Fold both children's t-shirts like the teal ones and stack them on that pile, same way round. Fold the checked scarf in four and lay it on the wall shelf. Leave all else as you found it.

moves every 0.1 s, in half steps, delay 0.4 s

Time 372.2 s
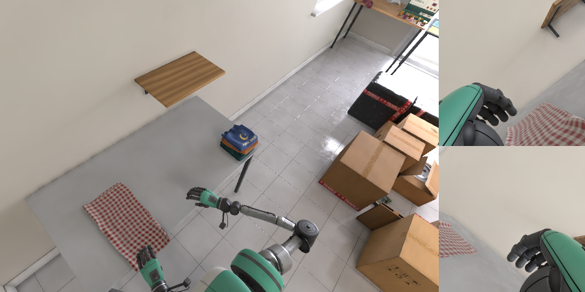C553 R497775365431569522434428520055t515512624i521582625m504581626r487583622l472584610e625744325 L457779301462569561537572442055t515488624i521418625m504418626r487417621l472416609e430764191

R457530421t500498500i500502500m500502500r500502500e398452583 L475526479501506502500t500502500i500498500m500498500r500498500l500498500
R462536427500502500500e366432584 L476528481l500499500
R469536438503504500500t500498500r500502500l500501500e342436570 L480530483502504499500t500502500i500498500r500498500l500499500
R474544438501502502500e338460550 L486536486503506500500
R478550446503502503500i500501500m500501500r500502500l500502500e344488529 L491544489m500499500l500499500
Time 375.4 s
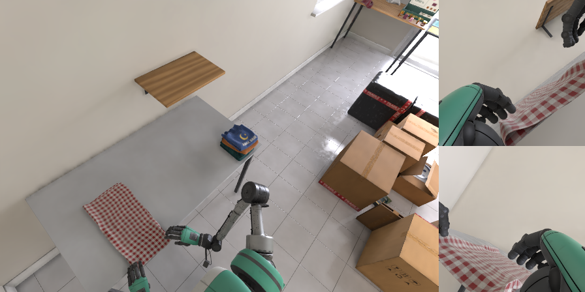C553 R477795323421561503441421517064t515507624i522586625m504587626r487587622l473588610e566722357 L446804290466564569529577443063t515493624i521414625m504414626r487413621l472411609e434761171

R530496480502480496500e597540463
R524502479503482495500e592548457
R522508479505486493500e581560450
R516514481508490491500e573566444
R507518484509494489500e559576443
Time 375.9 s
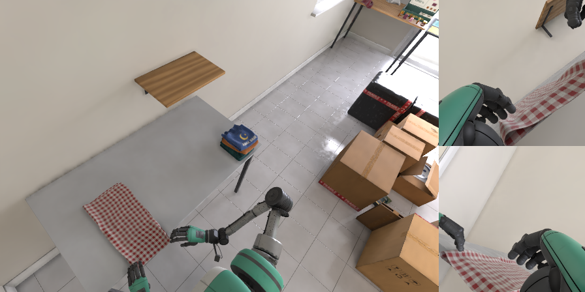C553 R485791319422561486438422507064t515507624i522586625m504587626r487587622l473588610e593726352 L446804290466564569529577443063t515493624i521414625m504414626r487413621l472411609e434761171

R497518487509500489500e545586439
R492518494510504487500e534584438
R486516499510508487500
R480512507509512489500e505586438
R475508511508516491500e494586440
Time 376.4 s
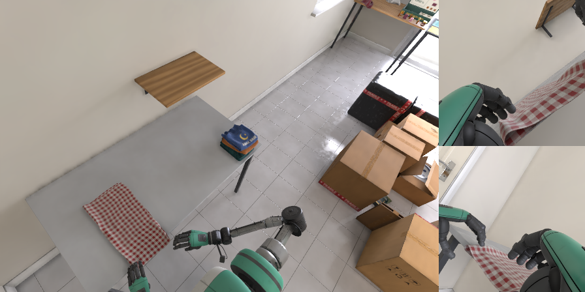C553 R489795314429568484431428496064t515507624i522586625m504587626r487587622l473588610e614743338 L446804290466564569529577443063t515493624i521414625m504414626r487413621l472411609e434761171

R472502513508520491500e484580443
R471496519506522492500e476576447
R473490520503524495500e470568449
R474488519502524496500e466562453
R476484521503522497500e462554458
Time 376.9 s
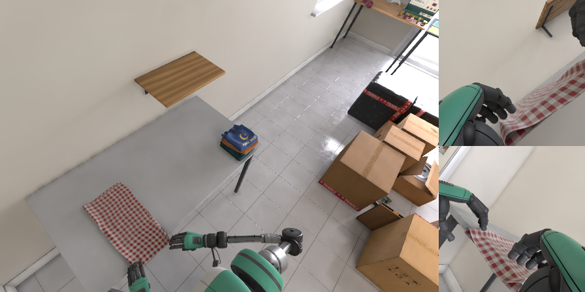C553 R485799316436577497423436499064t515507624i522586625m504587626r487587622l473588610e618767321 L446804290466564569529577443063t515493624i521414625m504414626r487413621l472411609e434761171

R480484520500522497500e463546463
R483484517499520498500e466536469
R486484514498516501500e471530475
R491486511498514501500e476524481
R494490508500510500500e483516486
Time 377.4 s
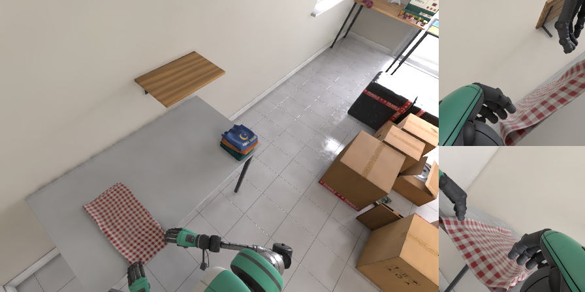C553 R478796322441580513422439515064t515507624i522586625m504587626r487587622l473588610e609785308 L446804290465564569529577443063t515493624i521414625m504414626r487413621l472411609e434761171

R497492505500506500500
hold
hold
hold
hold
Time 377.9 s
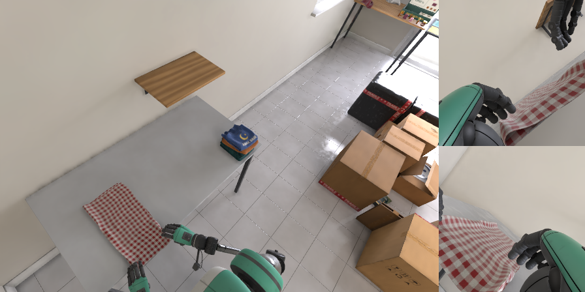C553 R475792326443580520424440526064t515507624i522586625m504587626r487587622l473588610e602792302 L446804290465564569529577443063t515493624i521414625m504414626r487413621l472411609e434761171

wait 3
R499508496500500503500
R498518488502500506500
R496528483505500512500 L500498500
R493534482504500515500
R493532485504500515500 L498496501
R494526487504500515500 L498496504498502501500
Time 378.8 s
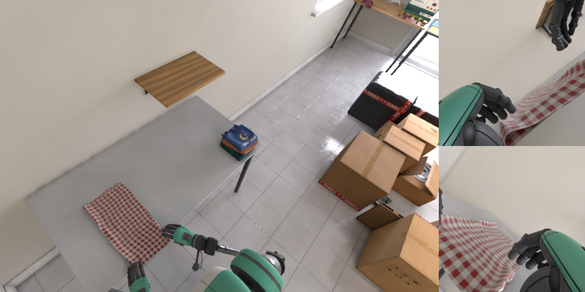C553 R474794325441578520426438526064t515507624i522586625m504587626r487587622l473588610e602793299 L446804290466564569529577443063t515493624i521414625m504414626r487413621l472411609e434761171

R491518492503500513500 L495496507
R486510502503500510500 L488498510500500500500
R475506513504500507500 L478498521
R467504523502500506500t500501500m500499500r500499500 L471496527t500499500r500501500
R471502522501500504500 L474496522
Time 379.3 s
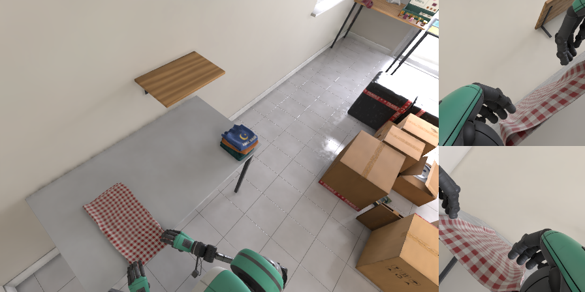C553 R472802321432569523435428523064t515507624i522586625m504587626r487587622l473588610e603794286 L446803291466564568528577442063t515493624i521414625m504414626r487413621l472411609e434761171

R480500514501500504500t500503500i499497500m500497500r500498500l499500500 L483496514t500497500i500503500m500503500r500503500l500501500
Ri499498500m500499500r500494500l500494500 L492496506t500496500i500502500m500501500r500504500l500504500
R498498501t500507500i500495500m500498499r500494500 L498496501t501492500i499504500m500502500r500506500l500507500
R501498502t500504500i500496500m500495500r500496500l500500499 L502496499t500496500i500504500m500504500r500504500l500502500
R503496500t500504500i500495500r500495500l499499499 L500496497t500496500i500505500m500505500r500505500l500503500
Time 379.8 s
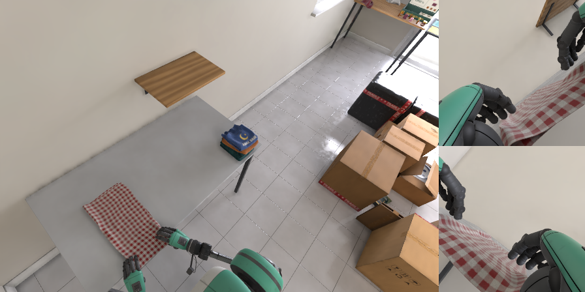C553 R465803325428565525439424521062t515508624i521585625m504586626r487586622l473588610e596798289 L440803296466564568529577442062t515492624i521415625m504414626r487414621l472412609e433761174

Rt500504500i500495500m500495500r500495500l500497500 L500496497t500496500i500505500m500505500r500505500l500503500
R504496499i500495500m500495500r500495500l500493500 L500494497i500505500m500505500r500505500l500506500
R504494499t500504500i500495500m500495500r500495500 L502494496t500496500i500505500m500506500r500505500l500503500
R504494499t500504500i500495500m500495500r500495500l500496500 L502496496t500496500i500505500m500506500r500505500l500503500
R504494499t500504500i500495500m500495500r500495500l500496500 L502498496i500505500m500506500r500505500l500503500
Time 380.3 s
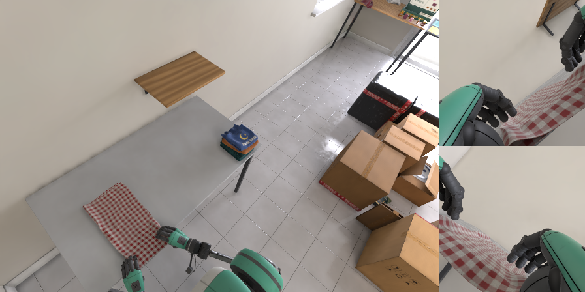C553 R465802326428564525439423521051t515514624i521579625m504581626r487579622l472583609e596798289 L439802296466564568529577442051t515486624i521420625m504419626r487421621l473417610e433761174

R504496499t500504500i500496500m500495500r500497500l500496500 L500498497t500496500i500504500m500505500r500503500
R503498500t500504500l500497500 L500498497t500496500i500503500l500503500
R501498502m500499500r500496500l500494500 Lr500505500l500507500
Rt500508498i500496499m500498499r500495500l500494500 Lt500499500r500500501l500500499
Rt501512498i500493499m500497499r500495500l500494500 Lt500499500r500499500l500501500
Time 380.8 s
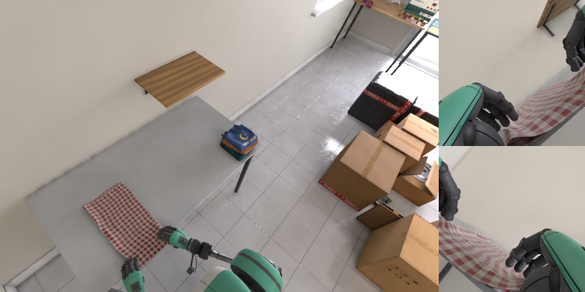C553 R466801325428564525439423521038t515520625i521572625m504573625r488571622l473575609e597797289 L440801295466564568529577442037t515480624i521428625m504428626r487429621l472424610e433760173

Rt500509498i500494499 Ll500499500
Rt500504499i500497500m500498500r500498500l500498500 Ll500501500
Rt500499500m500498500r500497500l500497500
Rt500497501
Rt500497501i500501500
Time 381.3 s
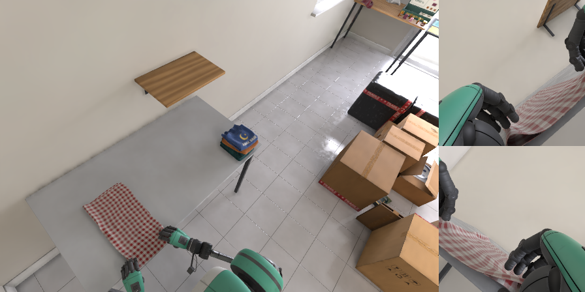C553 R466801326428564525439423521020t516532623i521564624m504568625r488565622l472567609e597797289 L440801295466564568529577442031t515477624i521430625m504430626r487430622l472427609e433760173

Rt500497501r500498500l500499500
Ri500501501l500499500
Rt500498501m500500501
hold
Lt500498500i500502500m500502500r500502500l500502500
R502500499t500499500r500502500l500501500 Lt500496499m500502499r500507500l500506500
Rt500501500m500499500r500503500l500503500 L502500499t499498500i500502500m500503500r500502500l500502500
R502500499r500505500l500505500 Lt500499500m500501500r500505500l500505500
R504498499t500503500i500498500m500497500r500501500l500502500 L502500496t500495499i500503499m500502499r500503500
Rt500504499i500497499m500499499r500496500l500496500 Lt501490498i500506499m500503499r500505500l500504500
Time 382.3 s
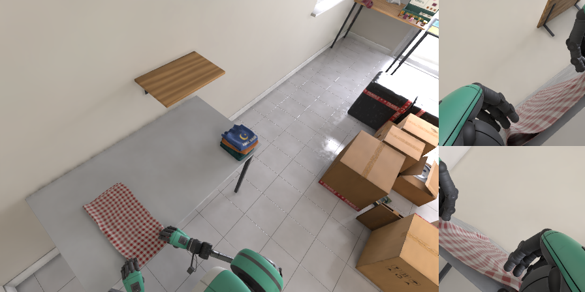C553 R466801326428564525439423521024t515527624i521565625m504567625r488561622l472563609e597797289 L440801295466564568529577442030t516476624i521431625m504431626r487430622l472428609e433760173

R502500499t500508498i500495499m500498499r500494500l500494500 L503498497t501489498l500503500
R502502499t501511497i500494498m500497499 Li500504499m500502500
R504500499 L500500497t500495499i500503499m500503500r500502500l500502500
L500500497i500503500r500502500l500503500
R502500499r500499500l500499500 L503500497t500498499m500503500r500502500
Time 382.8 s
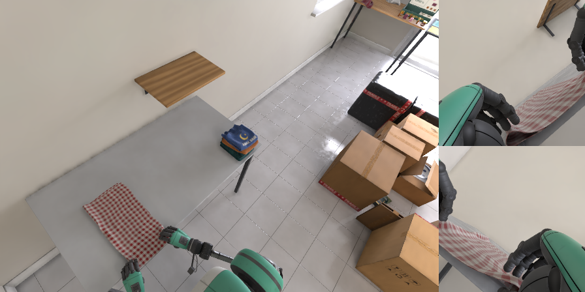C553 R467800325428564525439423521019t516529624i521563625m504564625r488563622l472566609e598797289 L440801294466564568528577442020t516470623i521435625m504434624r487437622l472435609e433760172

R502500499i500499500m500499500 Lt500498500i500502500r500502500l500502500
R504500499t499501500r500499500l500498500 L500500497t500498500i500502500m500502500r500503500l500502500
Ri500499500r500499500 L500500497t500498500m500502500
Rt500502500i500498500m500499500r500498500 Lt500498500i500502500m500502500r500502500l500502500
R502500499 L502498499t500497499i500503499m500502499r500502500l500502500
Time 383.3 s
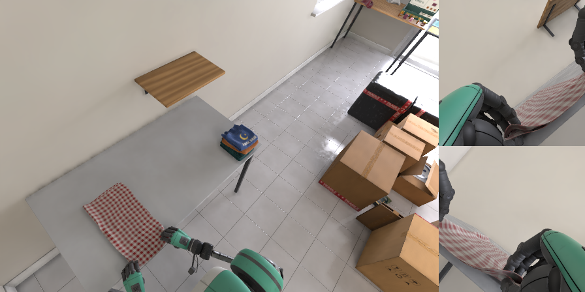C553 R467801325428564525439423521005t517540621i521558623m504561624r488559622l472561609e599796288 L440801294466564568529577442007t516461622i521440624m504438624r487440622l472439609e433760172

Rm500499500l501499500 Lm500502499r500502500
Rt500502500i500498500m500498500r500499500 Li500503499l501502500
R500498500r500499500l500498500
Rt500503500i500497500
Ri500497499m500498500r500498500l500498500
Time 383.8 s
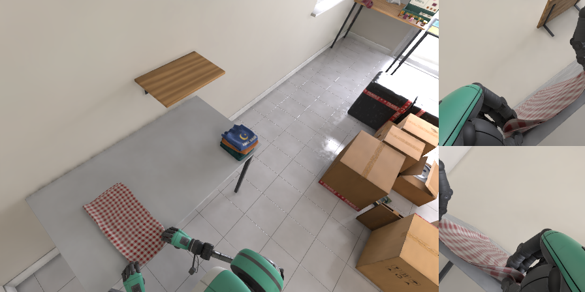C553 R468801325428564525439424521002t516541622i521556624m504560624r488557622l472559609e599796288 L441801293466564568529577442001t516459622i521443624m504441624r487444622l472442609e433760172

Rt500504499i500496499 Lm500501500
Rm500497500r500498500l500498500
Rr500498500 Lt500498500
R497490503499500496500 L496490501497500500500r500501500
R497478505498500494500l500499500 L493478504495500497500
R492466509497500490500 L491466508491500495500l500501500
R489458512496500485500 L489456512486500493500e485468504
R486452514496500485500 L485452513485498492500e484464509
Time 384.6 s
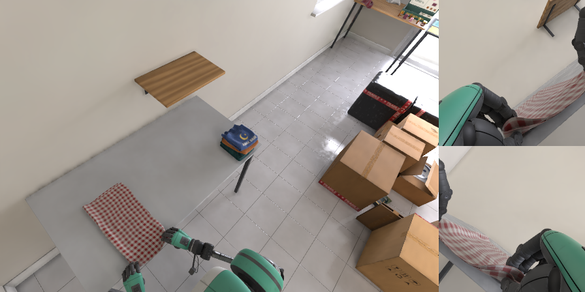C553 R468801325428565525439424521000t516541622i521556625m504557625r488553622l472555609e599796288 L441801293466565568529576442001t516459622i521443624m504443624r487445622l473443609e433760172

R483452514494500484500 L483452514485498492500
R480454514493500482500 L483452517484500493500
R479454518493500482500 L480452520482500491500t500499500
R477456519495500481500 L478454521481500490500
R476458521495500481500 L477456522482500491500
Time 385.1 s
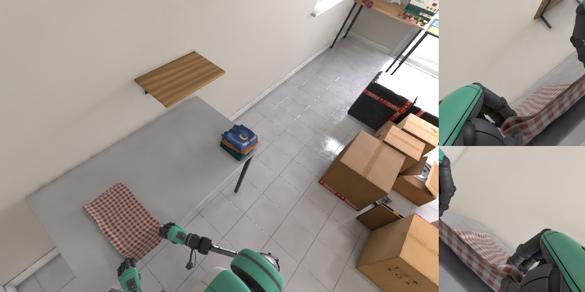C553 R465789328437575522430433525000t516541623i521556625m504557625r488553622l472554609e592797303 L437789296470575559534567434000t516458622i521443624m504443624r487446622l473444609e430751173

R474460522495500481500 L475460523484500490500m500501501r500501500
R472462523495500481500 L472462523484500490500
R471464524493500480500 L474464525481500490500t500498499m500501500e485462531
R471466524493500480500 L472464526481500490500i500503500m500501500l500501500e487460537
R469466526495500481500r500499500 L471466527481500490500e489464540
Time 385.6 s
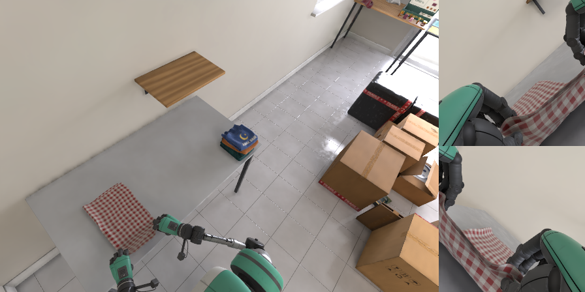C553 R459779333450585518420447528000t516541623i521556625m504557625r488553622l472554609e578796316 L431779301475585547538553424000t516459622i521443624m504443624r487446622l473444609e426744177

R468468527493500482500 L469468529482500491500e491468542
R465472530493500482500 L468472530482500491500t500497499r500501500
R465474530495500481500 L468474530482500491500m500501499
R469478526496500483500 L472478526485500492500
R479484518495500488500 L480484520489498493500i499503499
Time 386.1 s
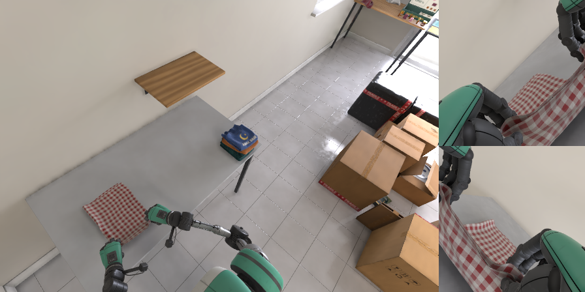C553 R452770340466593512412464531000t516541623i521556625m504557625r488552622l472554609e556789328 L424770308484593532542536416000t516459622i521444625m504444625r487447622l473445609e423735187

R489490509 L489490509m500501500
hold
hold
hold
Ll500501500
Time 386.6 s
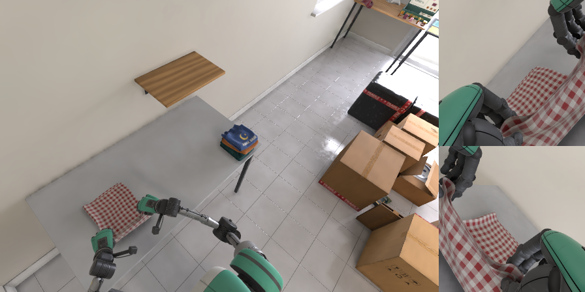C553 R445765346481598506408480532000t516541623i521556625m504557625r488552622l472554609e540778334 L417765314491598519544521413000t516459622i521444625m504444624r487448622l473445609e421729198

B503500500
Lt500496499 B507500500
B513499500
B519499500
B524500500
B528500500
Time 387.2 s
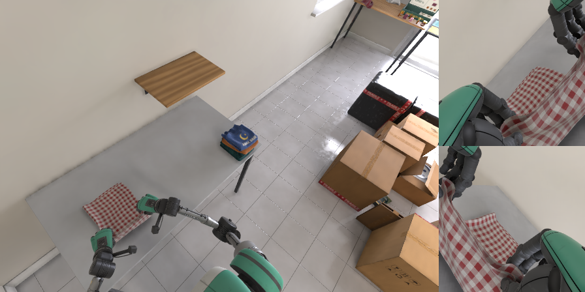C553 R444764346480598507408479532000t516541623i521556625m504557625r488552622l472554609e539778334 L416764314490598519544521413000t516459622i521444625m504445624r487448622l473446609e421729199

B531499501
B533499501
B535499500
B536499500
B535499501
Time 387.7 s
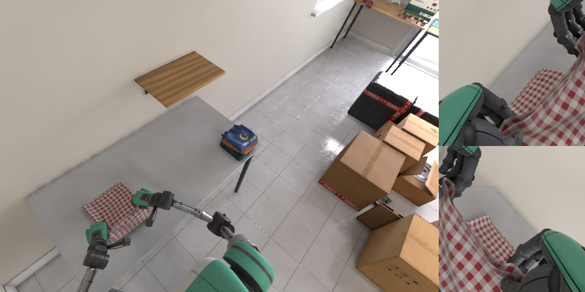C553 R435764354480598507408479532000t516541623i521556625m504557625r488552622l472554609e529778343 L407764322490598519544521413000t516459623i521444625m504445624r487448622l473446609e410729208

B534500501
B531500500
L502498499 B528499500
B524499500
B520500500
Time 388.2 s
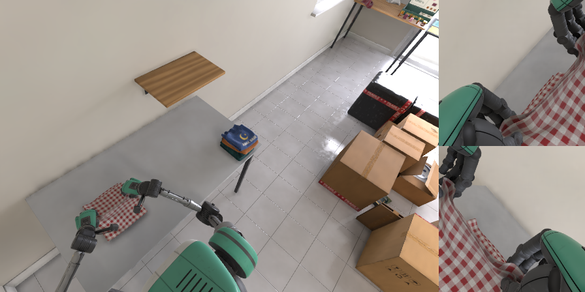C553 R421765366480598507408479532000t516541623i521556625m504557625r488552622l472554609e517778354 L393765334490598519545521413000t516459623i521444625m504445624r487448622l473446609e399729218

B514500500
B509500500
hold
hold
hold
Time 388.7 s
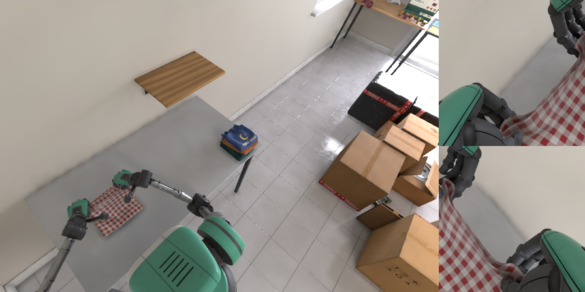C553 R410765376480598506408479532000t516541623i521556625m504557625r488552622l472554609e506778363 L382765344490598519545521413000t516459623i521444625m504445624r487448622l473446609e388729228

hold
hold
hold
hold
hold
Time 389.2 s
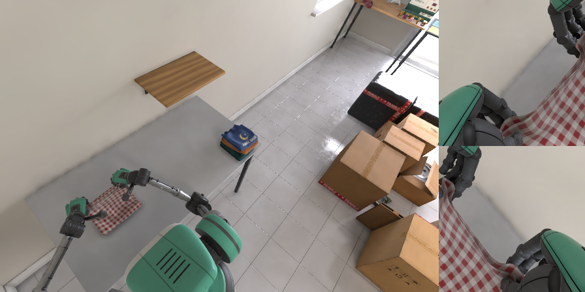C553 R409764376480598507408479532000t516541623i521556625m504557625r488552622l472554609e504778365 L381764345490598519545521413000t516459623i521444625m504445624r487448622l473446609e386729229

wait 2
R506496495 L506496495
R515494487 L514494488
R526494481 L523494481
R530496477 L530494477500502500500
R531498474 L531498474499502498500
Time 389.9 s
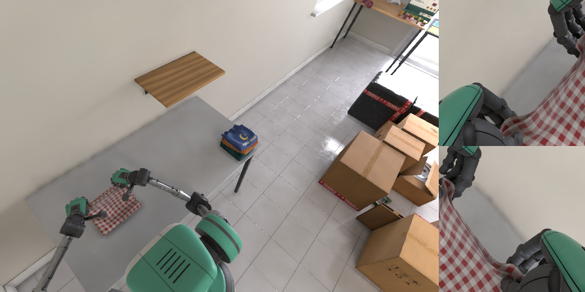C553 R409764376480598507408479532000t516541623i521556625m504557625r488552622l472554609e504778365 L381764344490598519545521413000t516459622i521444625m504445624r487448622l473446609e386729229

R529502476500500497500 L529502476
R529508476499500496500 L529508476496500498500
R526512475498500494500 L528512477495500497500
R522512479 L523512481
R517510486 L517510486497500500500
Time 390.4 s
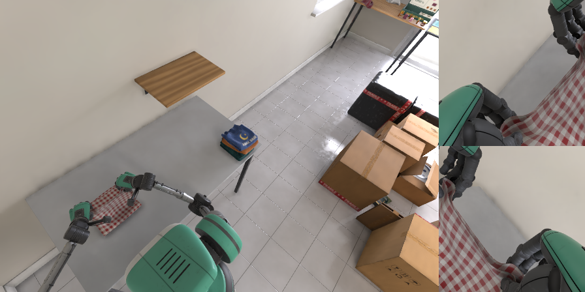C553 R416763371480598507408479532000t516541623i521556625m504557625r488552622l472554609e508780364 L388763339491598519544521413000t516459623i521444625m504445624r487448622l473446609e386729225

R508504494499500498500 L509506492497500500500r500501500
hold
hold
hold
L500498500
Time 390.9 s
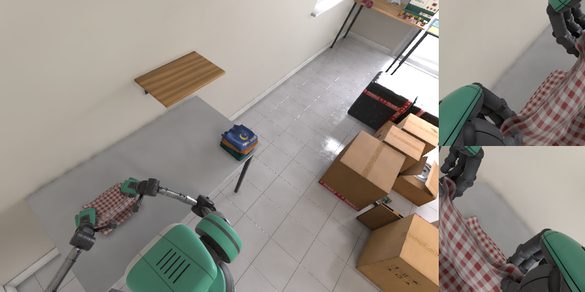C553 R422766366483598506407482532000t516541623i521556625m504557625r488552622l472554609e512783363 L394766334492598516544518412000t516459623i521444625m504445624r487448622l473446609e386730222

hold
L500498500
hold
L500498500
hold
L500498500
hold
R503494497 L502494499
R505488496 L503488497
R508478494 L508478494e501486494
R511468491 L511470488e502480493
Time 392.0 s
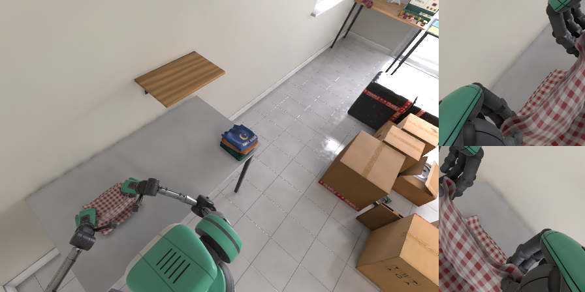C553 R422766366483598506407482532000t516541623i521556625m504557625r488552622l472554609e511783363 L394766334492599515544517412000t516459623i521444625m504445624r487448622l473446609e386729222

R514464488502500499500 L513466487
R515466487 L514466486
R517468486500500500500 L518466485501500502500
R520468483500500503500 L520468483504500502500
R523470481501500504500 L520472481504500502500
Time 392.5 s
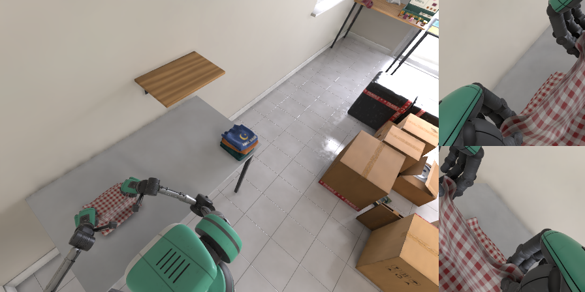C553 R424761364483598506407482533000t516541623i521556625m504557625r488552622l472554609e509781364 L396761332492598515544517412000t516459623i521444625m504445624r487449622l473446609e387726221

R525478479502500506500e513488518 L522478479504500502500
R525492479e527490519 L523492478504500502500
R525508479501500504500e528506505 L525508479504500502500
R520516481501500504500e529518494 L521516482504500502500
R517520486 L518522485
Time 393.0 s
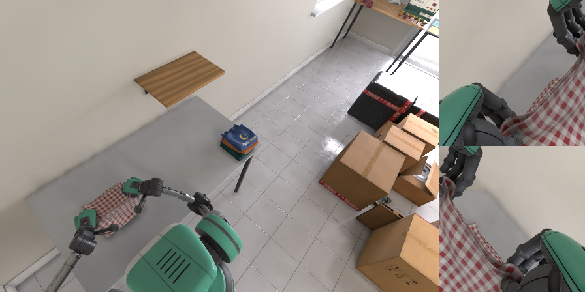C553 R429753360481598507408480533000t516541623i521556625m504557625r488552622l472554609e508778367 L400753328491598518544520413000t516459623i521444625m504445624r487449622l473446609e388724217

R511514491501500502500 L511514491501502502500
R505508496 L505508496
L502502499500500500500
hold
hold
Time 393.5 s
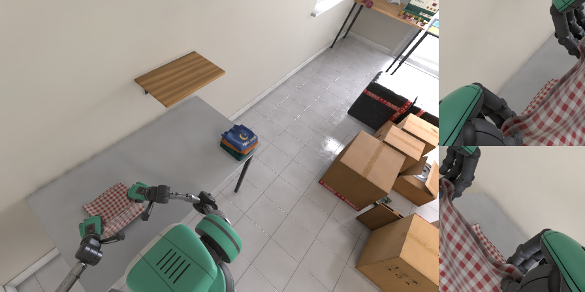C553 R434755355478597508408476532000t516541623i521556625m504557625r488552622l472554609e514780367 L406755323489597521544524413000t516459623i521444625m504445624r487449622l473446609e388725213

hold
hold
R498500501
hold
hold
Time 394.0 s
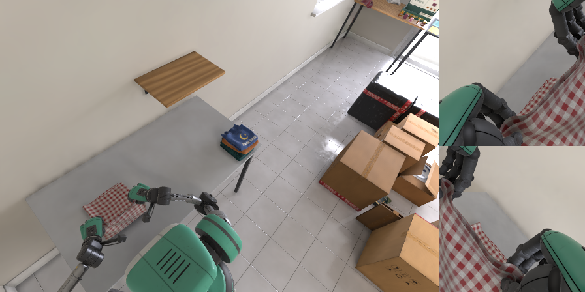C553 R434756355477597509409476532000t516541623i521556625m504557625r488552622l472554609e515781366 L406756323489597522543524413000t516459623i521444625m504445624r487449621l473446609e388726212

hold
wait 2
R492502506499500498500 L492502506499500498500
R483506514497500497500 L482506515496500498500
R474512522498498494500 L474512525495500497500
R468516530498498491500 L468516530493500495500
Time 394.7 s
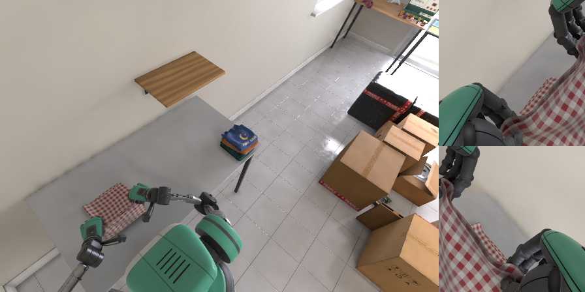C553 R434756355477597509409476532000t516541623i521556625m504557625r488552622l472554609e515781366 L406756323489597522543524413000t516459623i521444625m504445624r487449621l473446609e388726212

R466518531497500490500 L466518531492500496500
R468520530495500491500 L466520528492500496500
R468522527496500493500 L468522527491500495500e496498529
R469524526498500491500 L469524528491500495500e497496534
R471526527497500490500 L471526527489498496500
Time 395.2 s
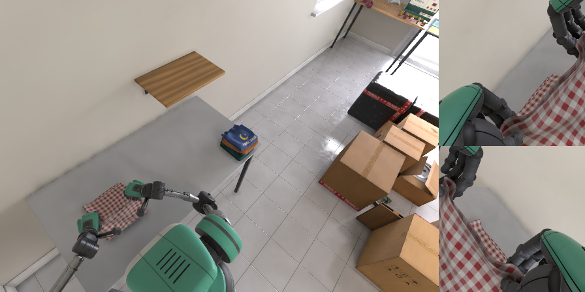C553 R428759360483598506407482532000t516541623i521556625m504557625r488552622l472554609e513780367 L400759329492598517544519412000t516459623i521444625m504445624r487449621l473446609e387727217

R472530526495500488500 L472530526489498496500
R472534523497500490500 L474532525491500495500
R472534523497500490500 L472534523491500495500
R472534523497502490500 L472536523491500495500
R472534523498500488500 L474536525491500495500
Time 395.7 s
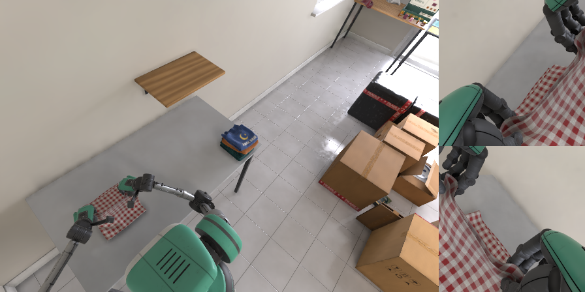C553 R420766368493600502406493532000t516541623i521556625m504557625r488552622l472554609e508777367 L392766336497600507545507411000t516459623i521444625m504445624r487449621l473446609e386727226

R472536523498500488500 L474536525489500496500
R474536525497500490500 L474534525488500495500
R474534525495500488500 L474534525489500493500
R472532523495500488500 L474534525489500493500
R471532524497502487500 L474532525488500495500
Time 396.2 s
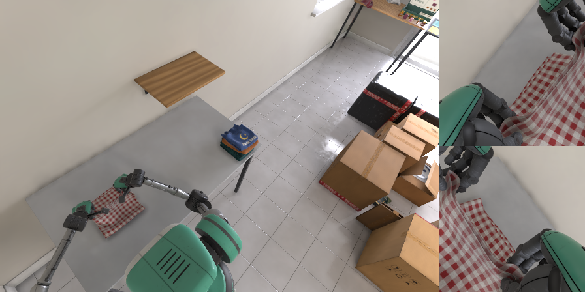C553 R412776374504600498406504532000t516541623i521556625m504557625r488552622l472554609e503775367 L384776342502600497545496411000t516459623i521444625m504445624r487449621l473446609e386730235

R471534524497500487500 L474532525488500495500
R471532524495500488500 L472534526488500495500e515504552
R471532527495500488500 L471532527488500495500
R469530528496500483500 L468528527485498494500
R468526527495500481500 L469528528482498491500
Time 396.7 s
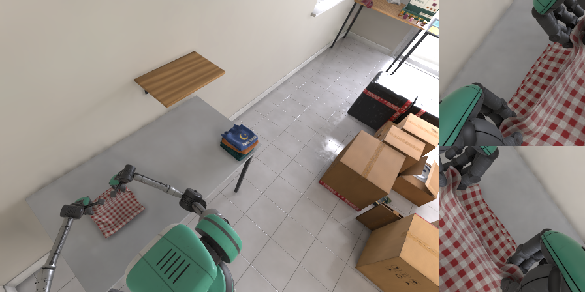C553 R404787381518598493407519532000t516541623i521556625m504557625r488552622l472554609e494770365 L377787349509598484544481412000t516459623i521444625m504445624r487449621l473446609e389733251

R474520522496502485500 L472522523484500493500
R483514517498502488500 L482516515488500495500
R492506509499500493500
L497500500
hold
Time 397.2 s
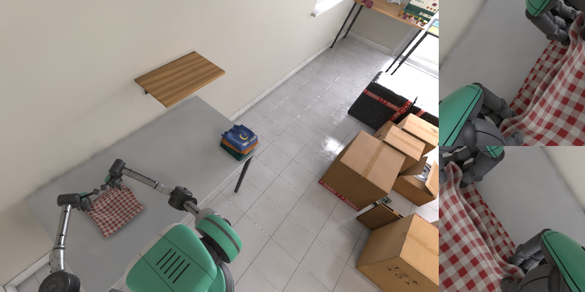C553 R397794387531594488411534530000t516541623i521556625m504557625r488552622l472554609e483761363 L370794356516594470542467416000t516459623i521444625m504445624r487449622l473446609e395735266

R500498500501500502500
hold
hold
R498506504 L495504504
R495510507 L491508508498502501500
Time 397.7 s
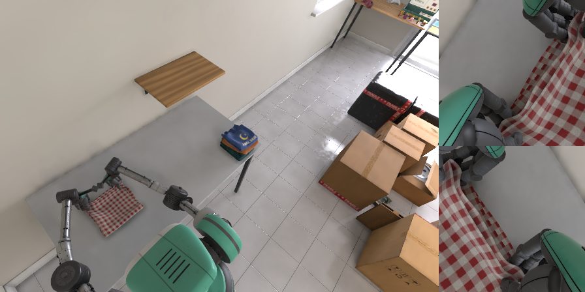C553 R396795389535593487412538530000t516541623i521556625m504557625r488552622l472554609e478755361 L368795357517593467542463417000t516459623i521444625m504445624r487449621l473446609e401736275

R495506507
L498502501
hold
hold
Rt499503499 L500498500
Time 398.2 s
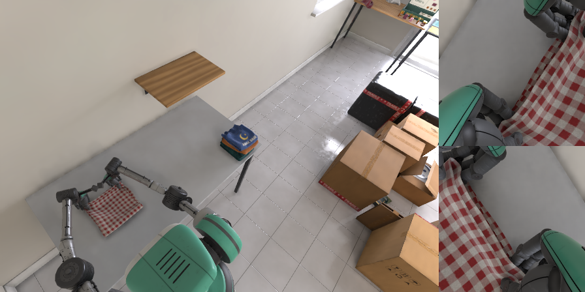C553 R395797390535593487412538530000t517541623i521556625m504557625r488552622l472554609e477754360 L367797358516593466541462417000t516459623i521444625m504445624r487449621l473446609e404736278

R500498500t499501500i500498500m500500499r500503500l500502500 L500496500t500499500i500502499m500499500r500497500l499498500
R500496500t499492501i500506500m500506500r500510500l500506500 Lt499508501i500495500m500493501r500492500l500494500
R500494500t499492501i500504500m500504500r500507499 L500494500t499507502i500496501m500495501r500492500
Rt499487502i500510501m500508501r500510500l500508500 L500496500t499513502i500490501m500491501r500492500l500488500
R500498500t499488501i500511501m500509500r500512500l500510500 Lt500513501i500489500m500490500r500488500
Rr500510500l501509500 Lt500510500l500491500
